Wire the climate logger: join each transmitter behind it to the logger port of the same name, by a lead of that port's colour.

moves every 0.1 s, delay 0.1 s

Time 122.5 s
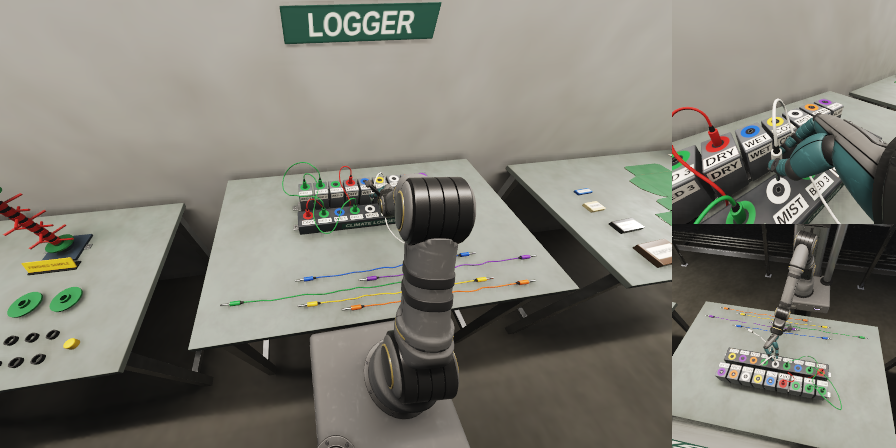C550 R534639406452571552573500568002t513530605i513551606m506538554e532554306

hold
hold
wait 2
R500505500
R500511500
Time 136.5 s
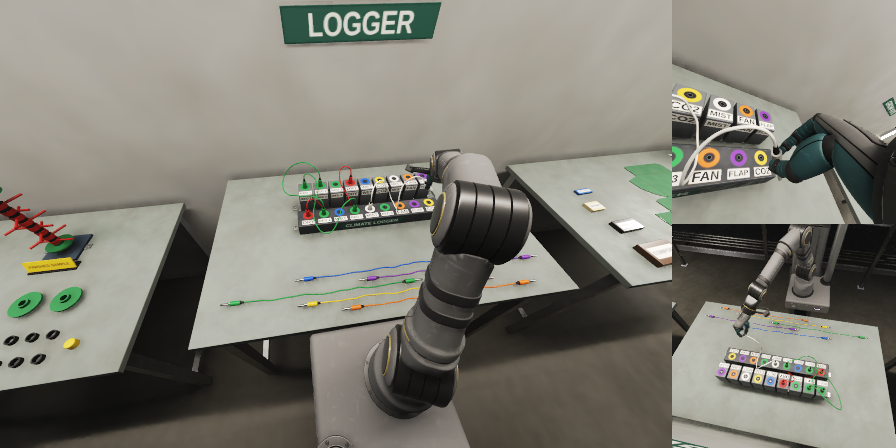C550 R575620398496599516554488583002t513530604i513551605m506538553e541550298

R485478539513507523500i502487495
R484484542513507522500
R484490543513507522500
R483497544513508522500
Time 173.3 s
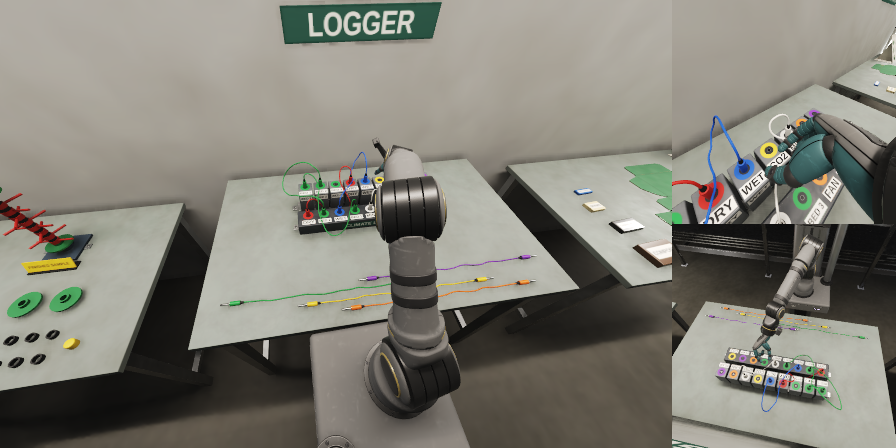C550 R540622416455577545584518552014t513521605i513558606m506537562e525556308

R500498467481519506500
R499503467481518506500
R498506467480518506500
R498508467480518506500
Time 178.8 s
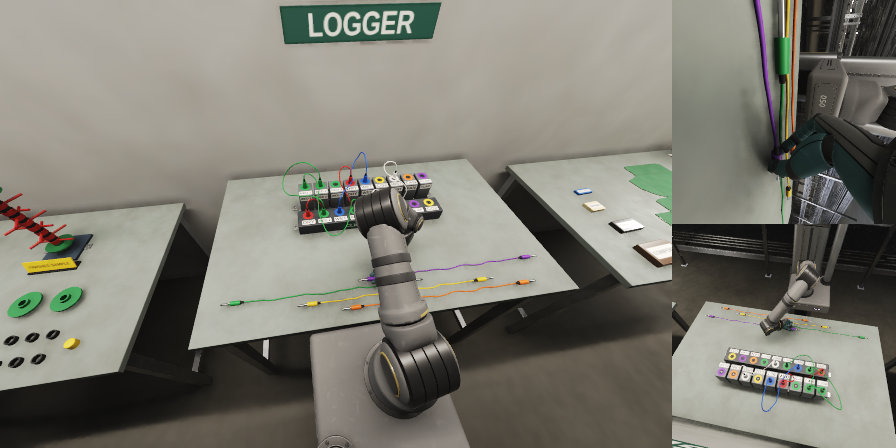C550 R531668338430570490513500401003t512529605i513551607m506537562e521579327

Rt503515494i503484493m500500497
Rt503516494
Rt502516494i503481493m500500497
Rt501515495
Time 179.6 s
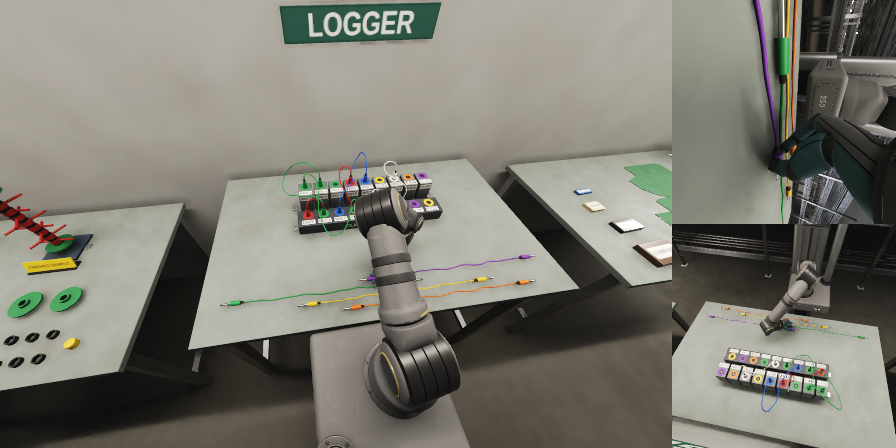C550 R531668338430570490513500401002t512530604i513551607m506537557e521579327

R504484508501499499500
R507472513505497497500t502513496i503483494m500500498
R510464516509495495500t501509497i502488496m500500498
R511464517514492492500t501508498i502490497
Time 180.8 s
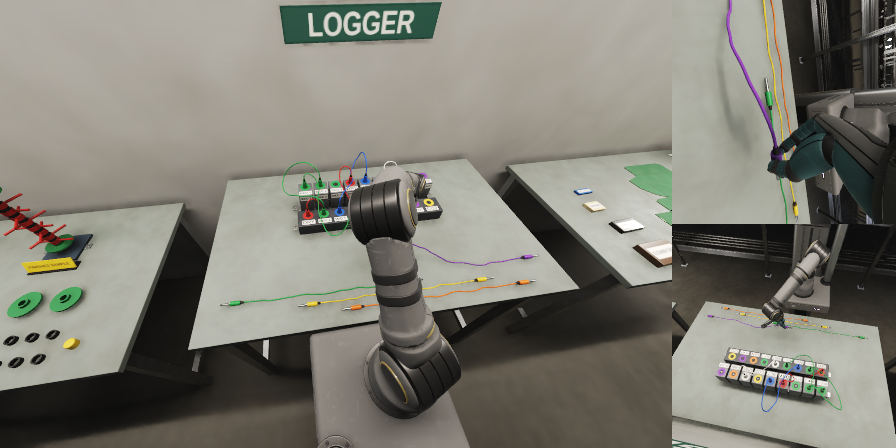C550 R540646353452587507542530415003t513528605i514550607m506537555e517560311

R513481522517485487500
R514482522516485487500
R514482523516484486500
R514482523516483487500
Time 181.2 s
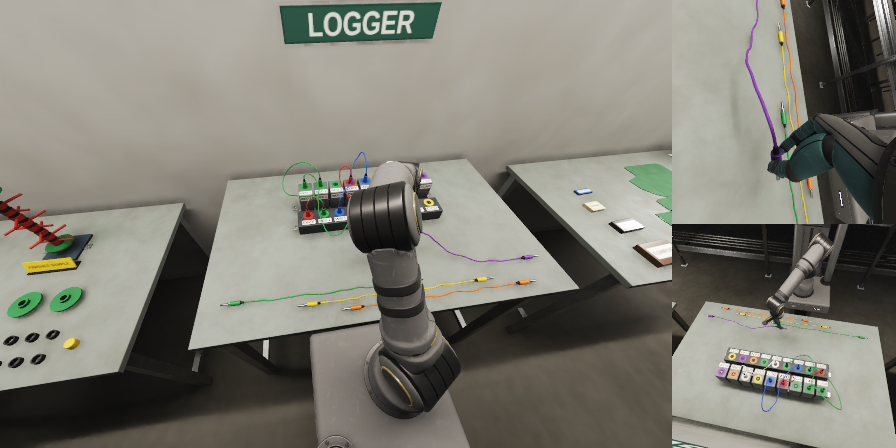C550 R544641360462591516560537429003t513528605i514550607m506537555e516555304

R514482523516483487500
R514482523515482488500
R515482523515482488500
R514482523514481488500
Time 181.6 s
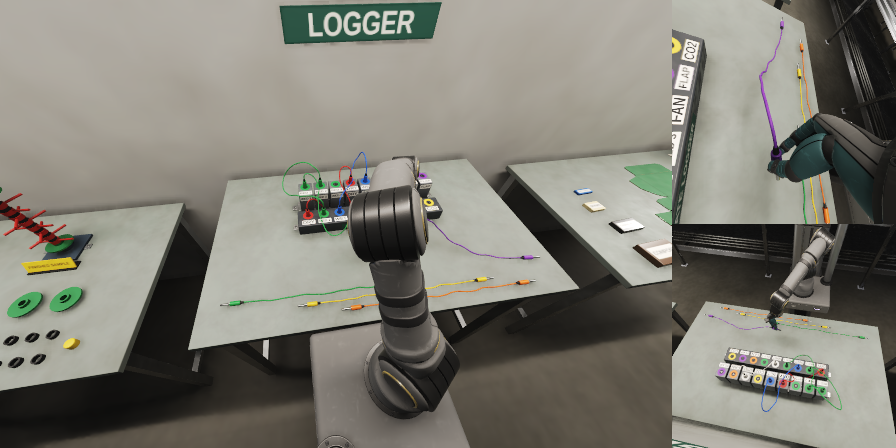C550 R549635367471592526577538449003t513528605i514550607m506537555e516552299

R515482523514481489500
R515483524514481489500
R516484524514480490500t502510497i501490497
R516486525514479490500
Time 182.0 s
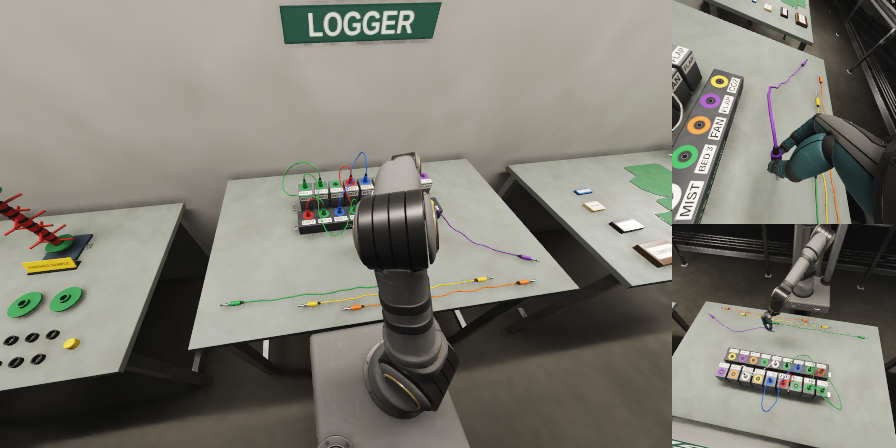C550 R554630375476591534590534472003t513528605i514550607m506537555e517550295

R516488525513479491500
R517490525513479492500
R518491526513479493500
R518493526513478493500
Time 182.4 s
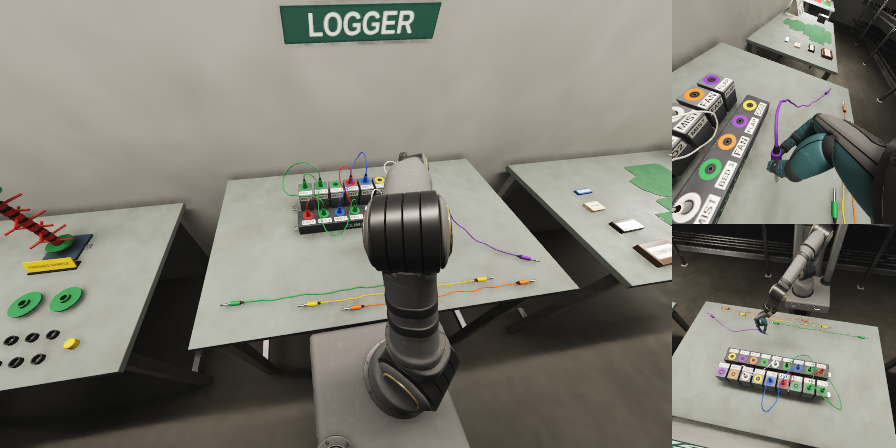C550 R559626383476588541596527498003t514528605i513550607m506537555e519549293

R519495527513478494500t501511497i502488497
R519497527513478494500t501512496i502487496m500500499
R519498527513478495500t501513496i502485495
R518500525513479496500t501515495i502484494m500501499
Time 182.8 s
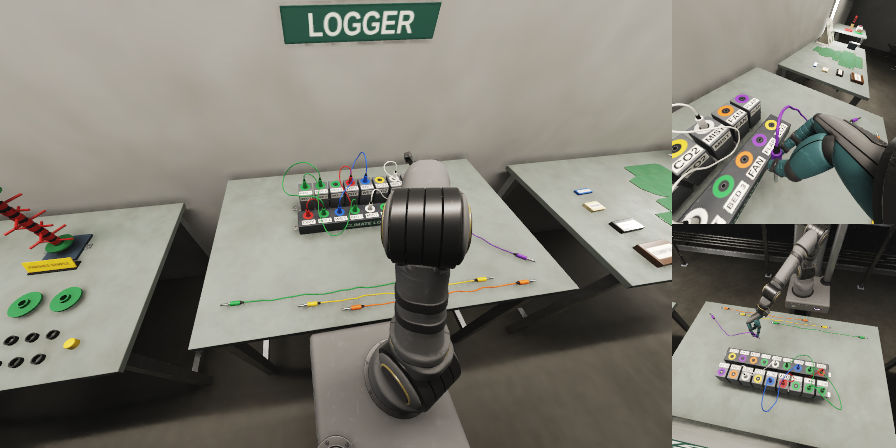C550 R564624391471584547595520524002t514529605i513550607m506537554e525549295

R517501523512481497500t501516495i503483494
R516502521512482497500m500500499
R515503520511483498500
R514503519510484498500i503482493
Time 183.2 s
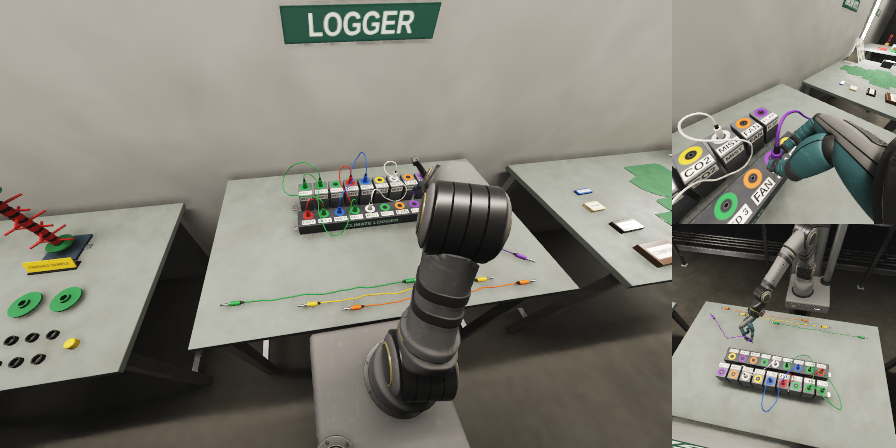C550 R569625399464579550588512546002t514529605i513550607m506538553e536549298

R515506521510484499500
R516508524512483500500
R519513527512484500500
R520519527510489501500
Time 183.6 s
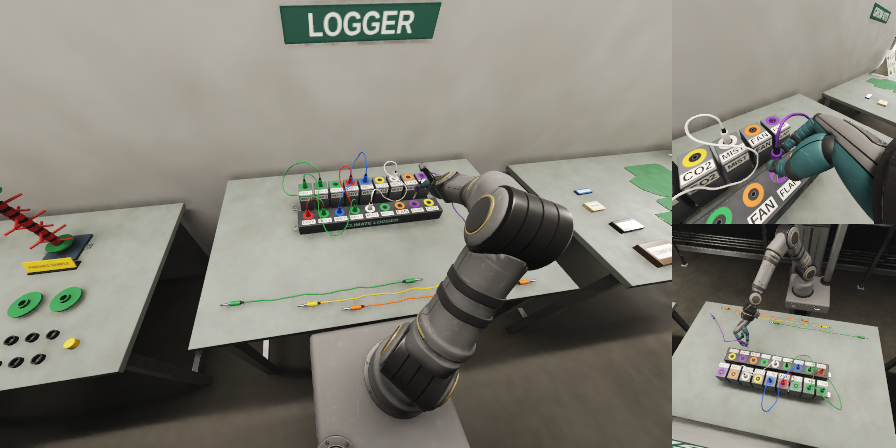C550 R573629405456575550578505562002t514529605i513549607m506538553e555554298

R517525522507494501500
R510527514
R504523507t500514495i502485495
R501514503t500510497i502489497
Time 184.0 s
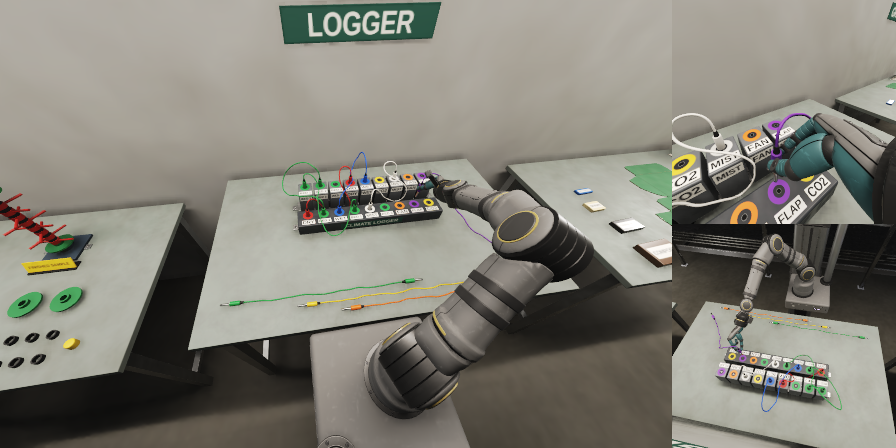C550 R578636412452571551573500568002t514529605i513549607m506538553e572565300

Rt500509497i502490497
Rm500500501
hold
Rt500510497m500500502
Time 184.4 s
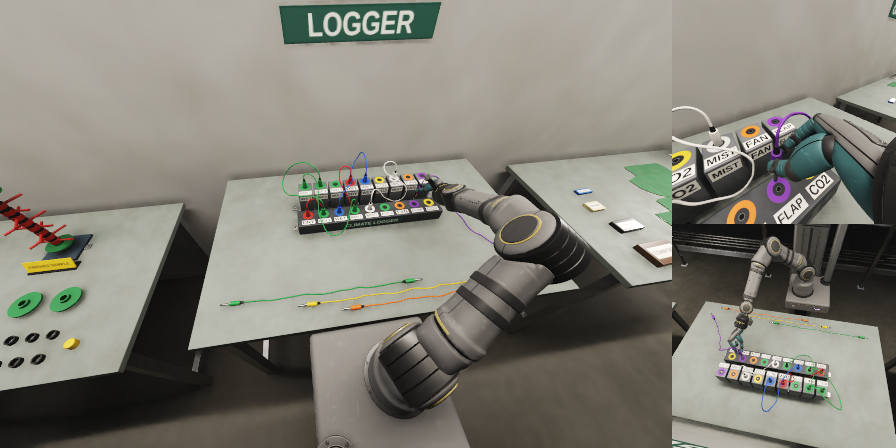C550 R578639412452571552573500568003t513528605i513550607m506538553e575568301

hold
hold
R501506500
R503512499
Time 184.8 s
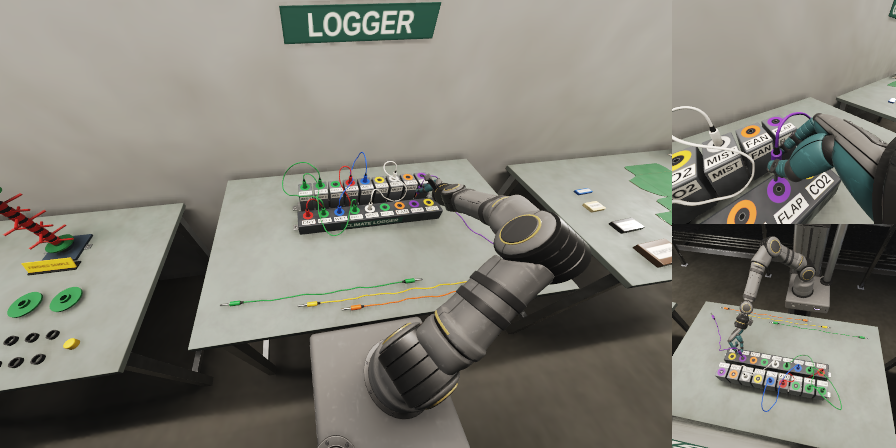C550 R578639412452571552573500568003t513528605i514550607m506538555e575568301

R503516499
R502516499
R501514500
R501511500
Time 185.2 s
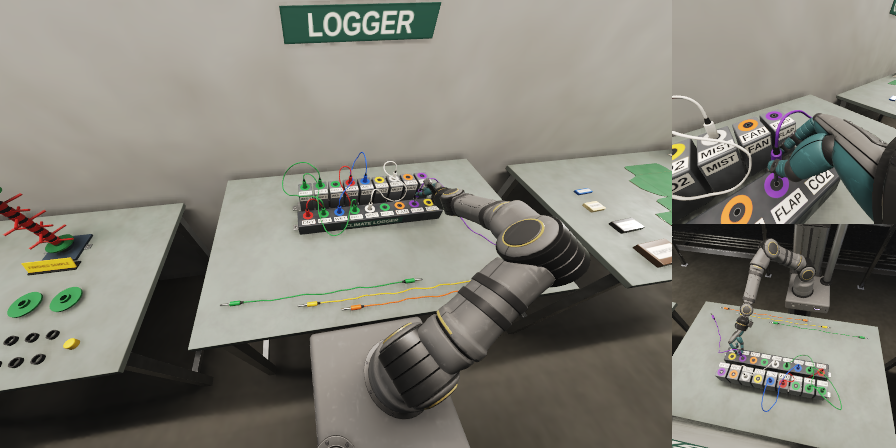C550 R579643412452571552573500568003t513528605i514550607m506538555e577571301

R500509500
R500508500
hold
hold
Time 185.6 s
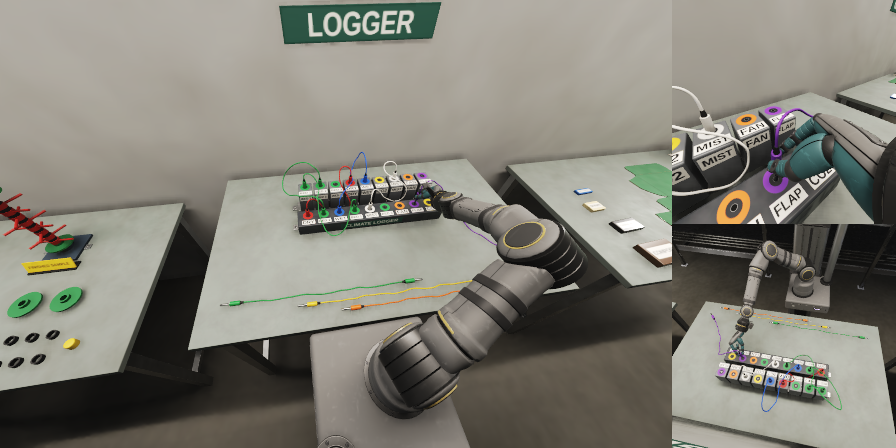C550 R579646412452571552573500568003t513528605i514550607m506538555e579574302

hold
hold
R498502500t501512496i502488496
R496503500t502518494i503482493
R496505500t502523491i503477490m500500499
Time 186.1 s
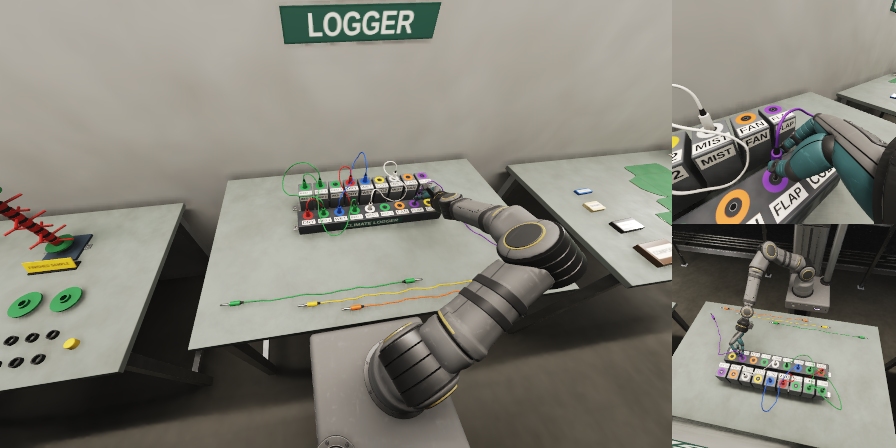C550 R579647412452571552573500568003t513528605i514550607m506538555e579574302

R497507500i502477490
R498510500m500500498
R499511501t504522491
R499514500t504524490i503475489
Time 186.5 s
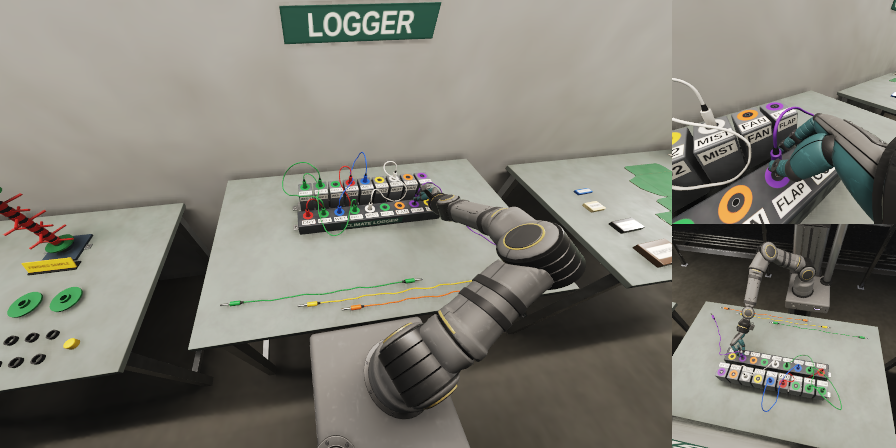C550 R578649412452571552573500568002t512529605i515549607m506538554e580576302

R498517500t504528487i504471486
R498517500t505531484i506467482
R498518500t505534481i507464478
R498519500499499500500t504536479i508460474e508516501
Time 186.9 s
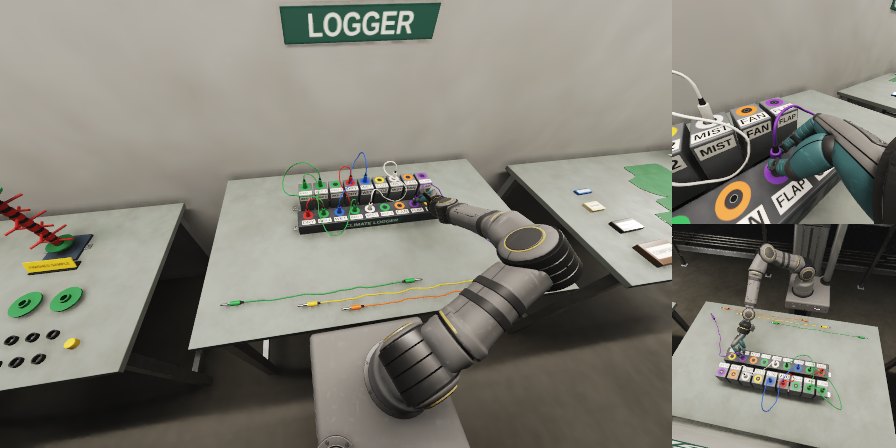C550 R578651412452570553573499568001t514530604i514550607m506538553e582578303

R498520500t504539476i509458470
Rt504539475
R498510500t502531483i506466480
R498506501t500511496i502487496
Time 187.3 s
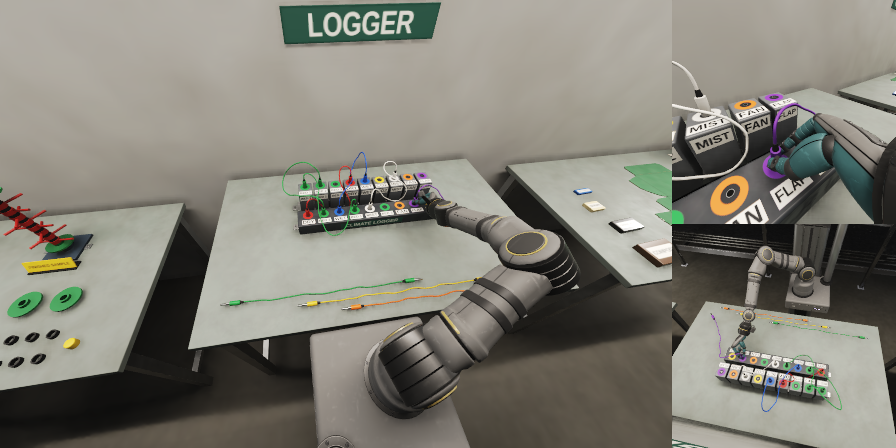C550 R578654412452570553573499568000t515531604i514550607m506538553e584581303

R499501501t500499500i499500500
Rt499498500i499501500
R498500501t499498500i499501499
Rt499498500i500501499
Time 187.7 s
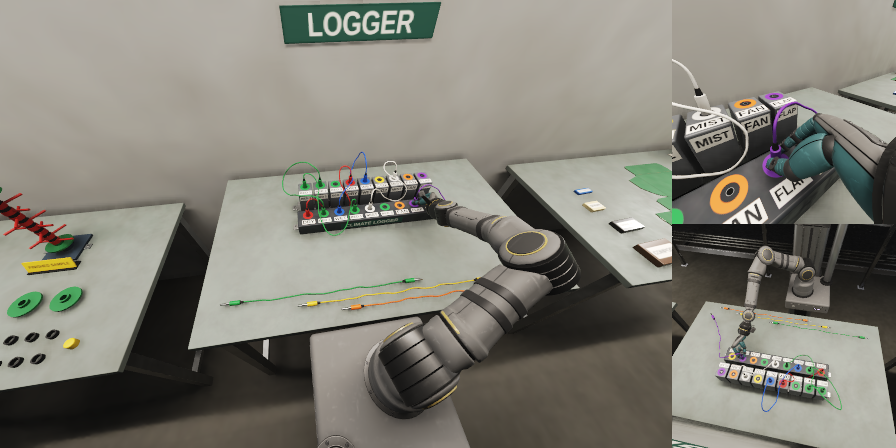C550 R578654412452571552573499569004t516529604i513552607m506538553e583581302

Rt499495500i500505499m500500501
R500499500t498492500i499508498m500500502
Rt498494500i499506499m500498506
Ri499502500m499498506
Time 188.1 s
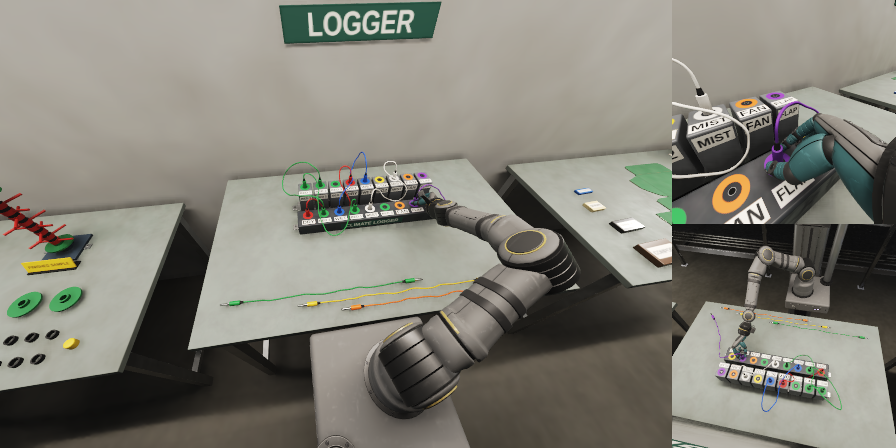C550 R577654412452571552573500569011t515524604i513557606m506537554e583581302

R501499499i500499500m499500506
R506494495t499500500i500498500m500501504
R511488489m500500502
R518478483m500500502
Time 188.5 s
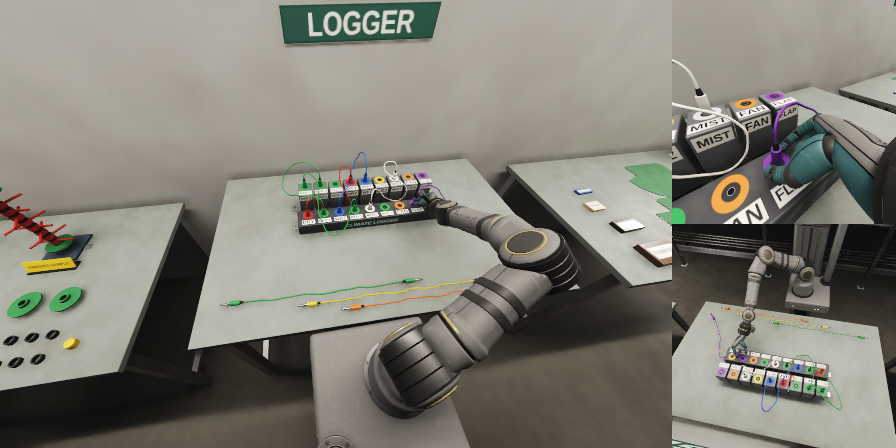C550 R578654411452571552573500569014t513521604i513559605m505536561e583580302

R522469479i500499500
R522458478
R520451479
R517450482
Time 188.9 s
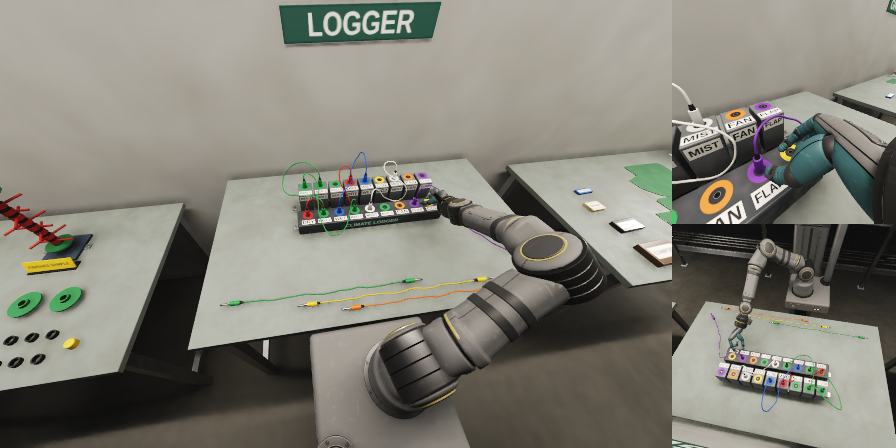C550 R584645406452571552573500568014t513521604i513558605m505536562e583574295

R514455485
R509469490
R505483494
hold
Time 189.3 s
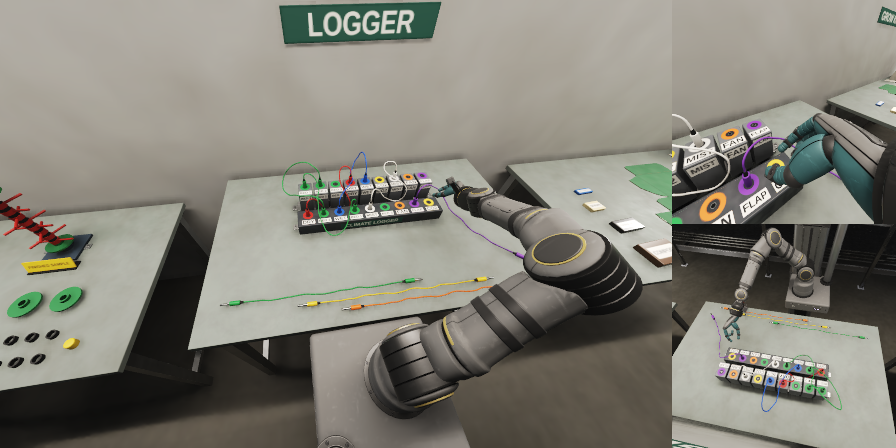C550 R589631400452571552573500568014t513521604i513558605m505536563e578564289

hold
hold
hold
B500497500
B499489500
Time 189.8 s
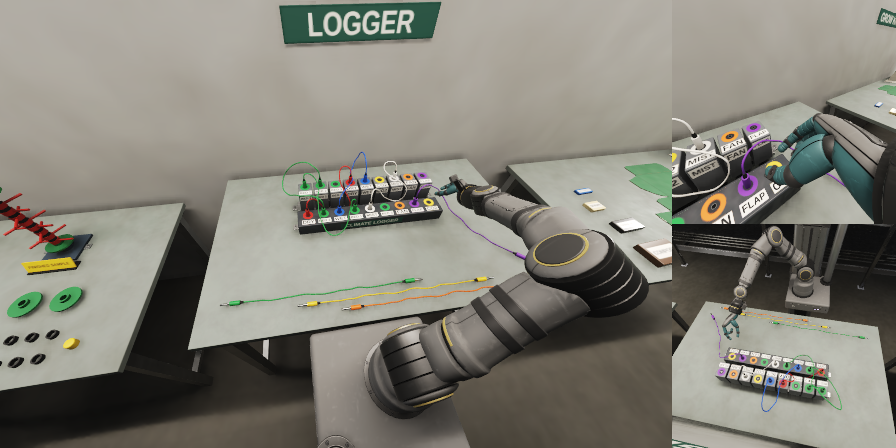C550 R589629400452571552573500569014t513521604i513558605m505536563e577563288

B497476500
B496464500
B495453500
B494445500
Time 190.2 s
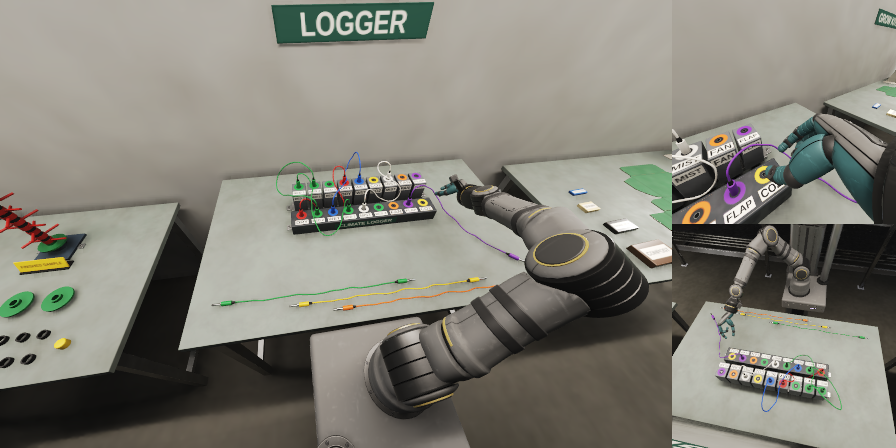C550 R590629400452571552573500569014t513521604i513558605m505536563e578563288

R501500501 B494439500
B493436500
B493435499
B493437499
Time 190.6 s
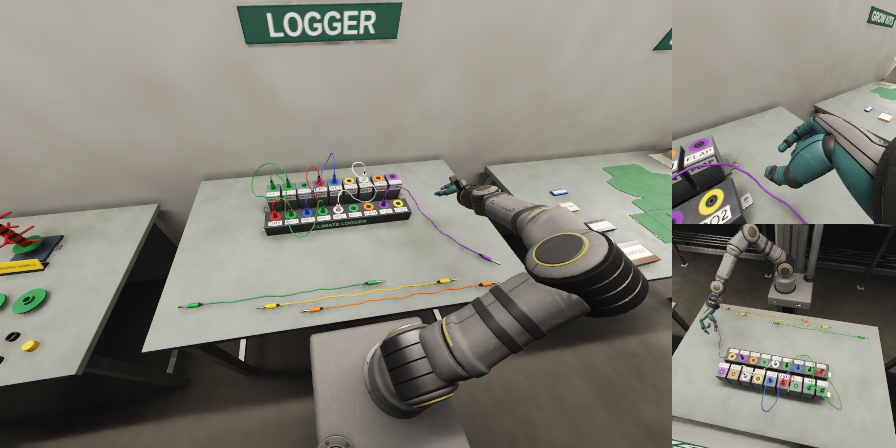C550 R589629400452571552573500569014t513521604i513558605m505536563e577563288

B494441500
B495448500
B496457500
B497468500
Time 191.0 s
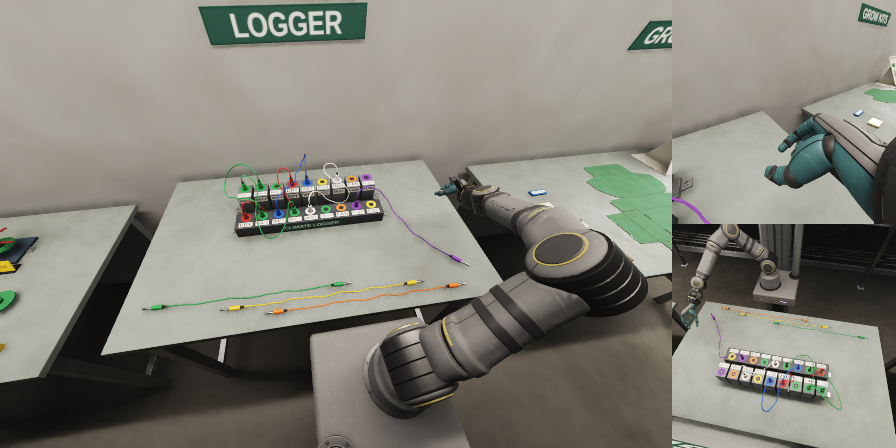C550 R589629400451571552573500569014t513521604i513558605m505536563e577563288

B498480500
hold
hold
R498500499499500499500 B500500500
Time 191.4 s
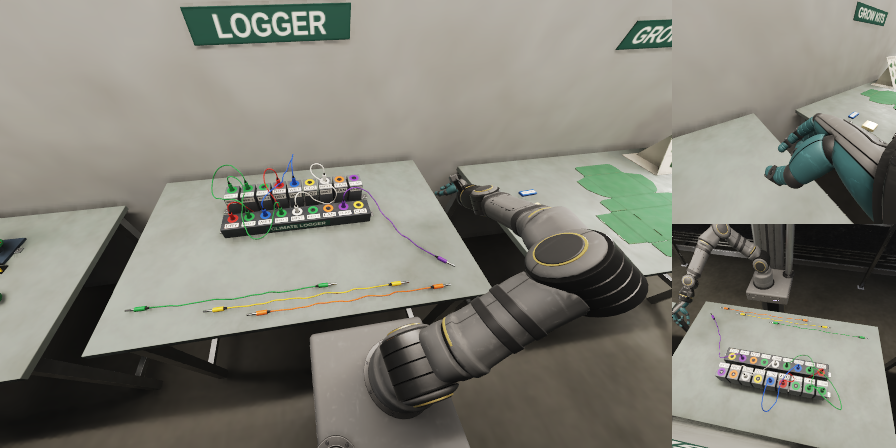C550 R589630400451571552573500569014t513521604i513558605m505536563e576563288

R500503494497499496500
R501506488493498491500
R499507483490497486500
R498507482488496483500
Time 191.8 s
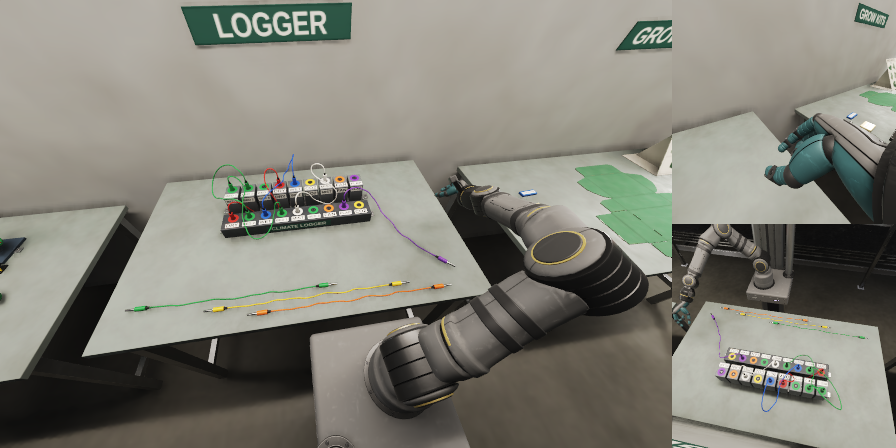C550 R589630398454574549572499569014t513521604i513558605m505536563e575562288

R499507482486496481500
R499506483486495480500
R499505483485495480500
R499505483486496480500
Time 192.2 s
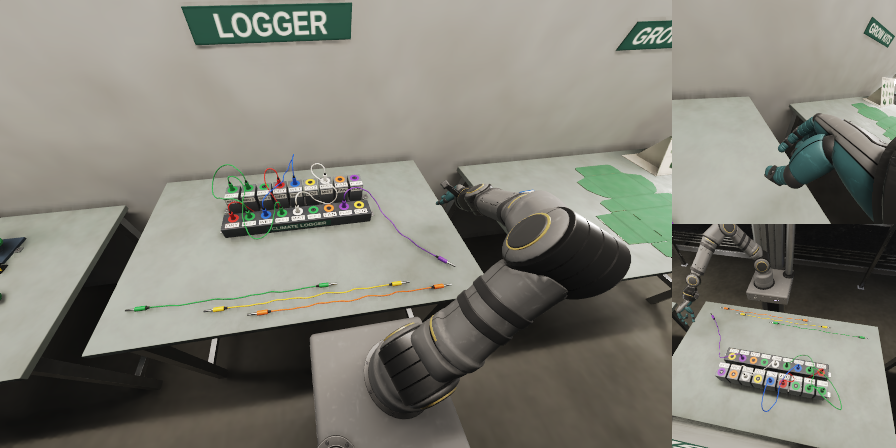C550 R589633392467587536568496573014t513521604i513558605m505536563e565555291

R499506483485496480500
R499506483486496480500
R499506483485495480500
R499506483486495480500
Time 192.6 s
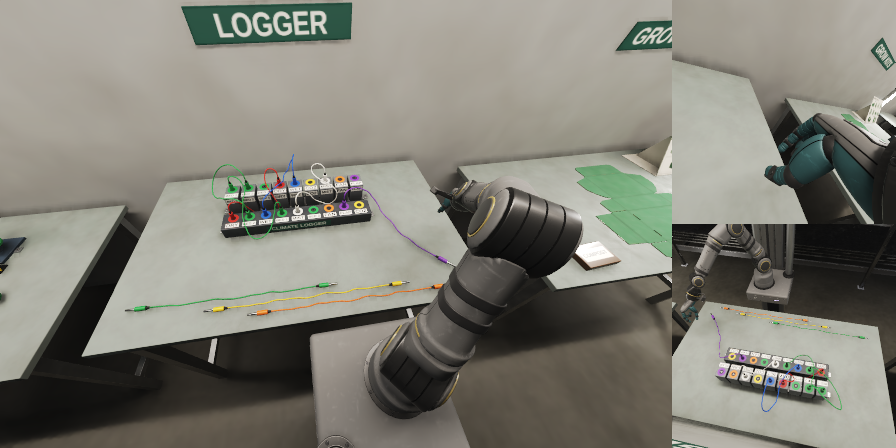C550 R590636386486597520563493577014t513521604i513558605m505536563e552551296

R499507483485496479500
R499506483486496479500
R499506483486496479500
R499506483486495480500
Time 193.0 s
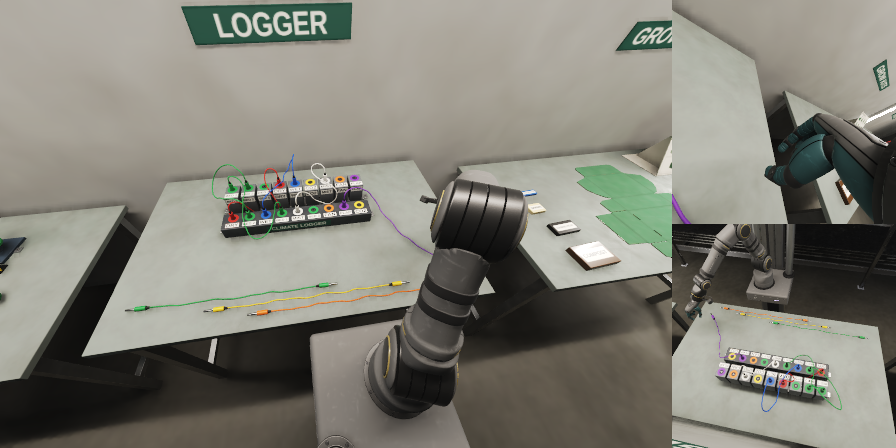C550 R590639380507600504558493581014t513521604i513558605m505536563e540550299

R499506483485495480500
R499506483485495479500
R499506483485496479500
R498506482486496479500
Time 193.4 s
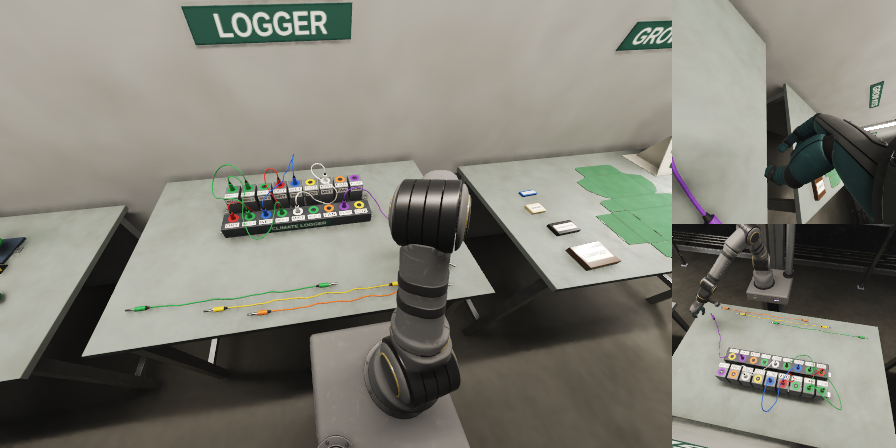C550 R590641374528596490552494585014t513521604i513558605m505536563e527552303

R498505482486496479500
R498505481486495480500
R499505480486495480500
R500504478487496481500
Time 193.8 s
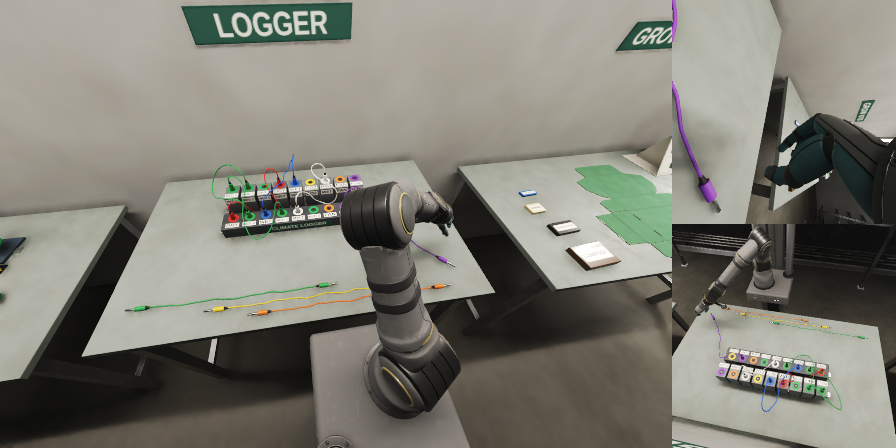C550 R590643367549584478547496588014t513521604i513558605m505536563e512559307

R500503478490497486500
R501501479494498491500
R501500485
hold
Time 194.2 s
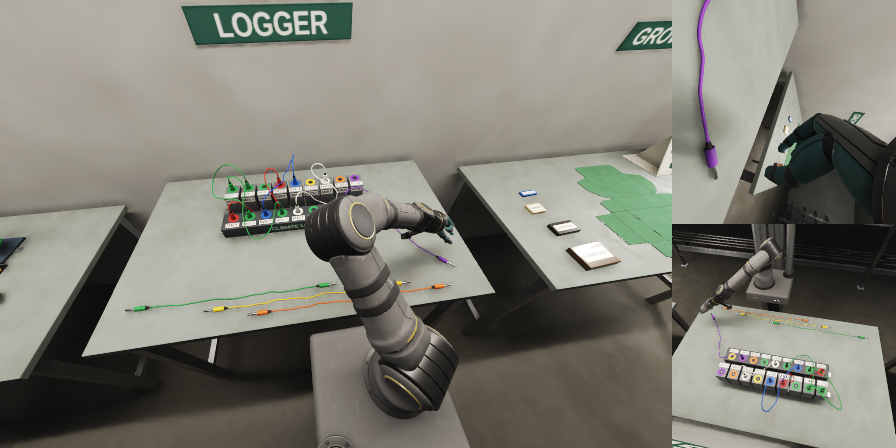C550 R591643360563572471543500590014t513521604i513558605m505536563e501566307

hold
hold
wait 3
R500512499500503500500
R500524499500507500500
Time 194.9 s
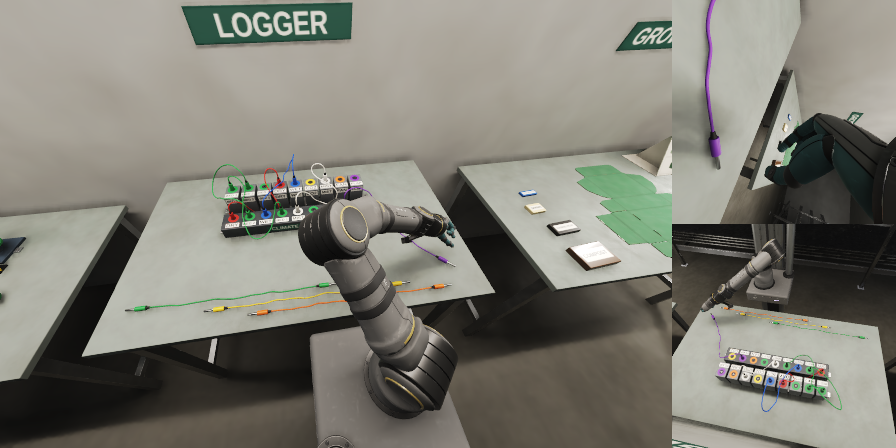C550 R591643358564571470542500591014t513521604i513558605m505536563e499567307

R501536498500510500500
R501543498500513500500
R501547497500513500500
R501548497500513501500
